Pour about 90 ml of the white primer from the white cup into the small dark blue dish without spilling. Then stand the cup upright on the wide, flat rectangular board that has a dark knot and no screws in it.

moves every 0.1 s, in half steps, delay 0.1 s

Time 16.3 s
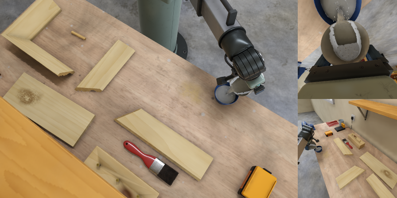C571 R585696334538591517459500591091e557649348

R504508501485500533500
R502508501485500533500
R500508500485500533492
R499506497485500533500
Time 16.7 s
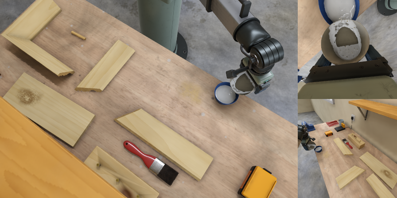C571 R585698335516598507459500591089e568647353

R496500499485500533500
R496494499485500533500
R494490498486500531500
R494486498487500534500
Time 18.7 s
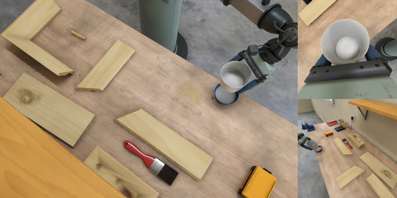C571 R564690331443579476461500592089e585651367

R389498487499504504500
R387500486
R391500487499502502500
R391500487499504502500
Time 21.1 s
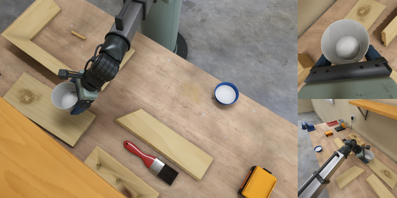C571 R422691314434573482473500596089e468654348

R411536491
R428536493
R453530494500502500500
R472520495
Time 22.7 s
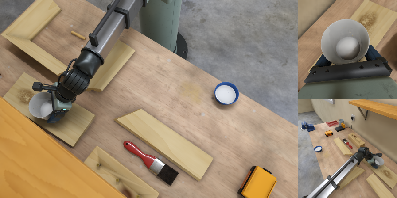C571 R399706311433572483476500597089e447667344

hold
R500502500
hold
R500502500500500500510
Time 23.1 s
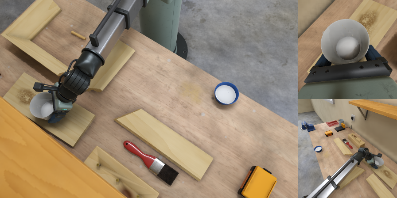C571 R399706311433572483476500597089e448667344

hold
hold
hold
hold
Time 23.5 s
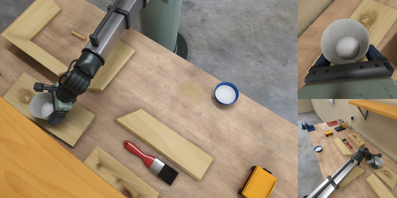C571 R399707311433572483476500597094e448668344

R506494502
R512486503
R524474505
R533462509
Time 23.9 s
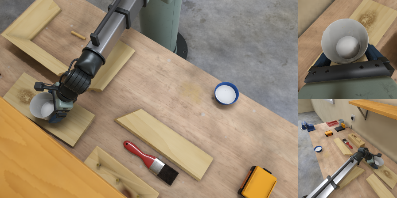C571 R400705312433572483476500597094e449666344

R542454512
R547450512
R555442513
R559438514
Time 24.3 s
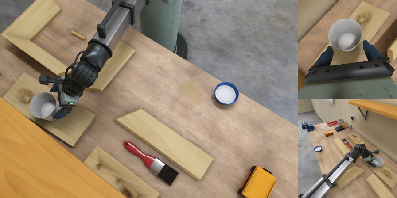C571 R409696314433572483476500597094e456658347

R554440515
R545452511
R531466508
R518480503
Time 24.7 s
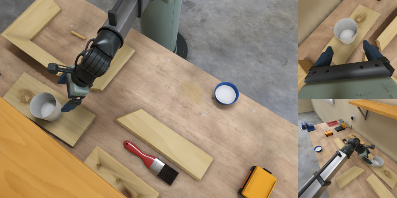C571 R420684317433572483475500597094e466648350

R508492501
hold
R500500500
hold
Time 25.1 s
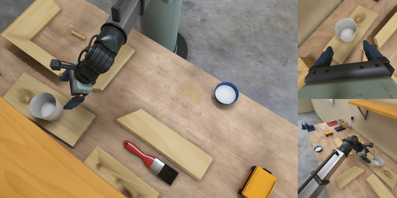C571 R423681317433572483476500597094e468646350

hold
hold
hold
hold
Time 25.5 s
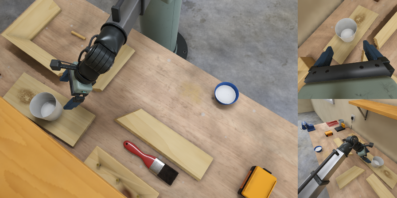C571 R423681317433572483476500597094e468646350

hold
hold
hold
hold
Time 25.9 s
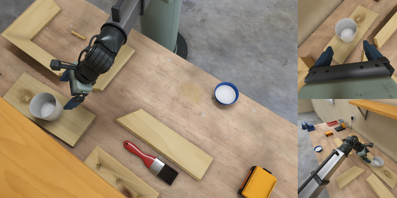C571 R423681317433572483476500597094e468646350

hold
hold
hold
hold
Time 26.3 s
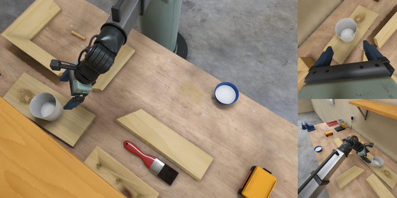C571 R423681317433572483476500597094e468646350

hold
hold
hold
hold
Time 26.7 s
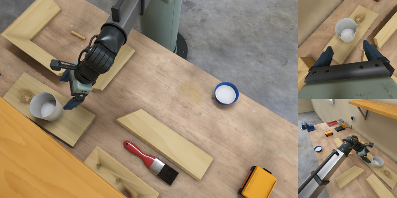C571 R423681317433572483476500597094e468646350

done
